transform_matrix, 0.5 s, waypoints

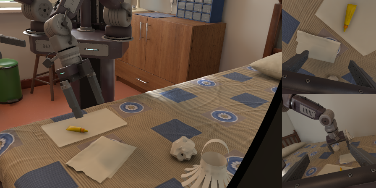R 436 -111 877, 15 99 -7, 98 -16 -11, 110. L 530 190 733, 13 39 -91, -95 30 -1, 110. Camera 1282 425 1112, -92 -9 -39, -12 99 4
right matrix: 0.121 0.981 0.154 0.436 0.051 -0.161 0.986 -0.111 0.991 -0.111 -0.069 0.877; gripper: 0.110
left matrix: -0.273 -0.953 0.130 0.530 -0.872 0.302 0.385 0.190 -0.407 -0.008 -0.914 0.733; gripper: 0.110

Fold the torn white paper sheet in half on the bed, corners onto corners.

right matrix: 0.121 0.981 0.155 0.436 0.052 -0.162 0.985 -0.111 0.991 -0.111 -0.071 0.877
left matrix: -0.274 -0.954 0.120 0.522 -0.872 0.299 0.388 0.190 -0.406 0.002 -0.914 0.739
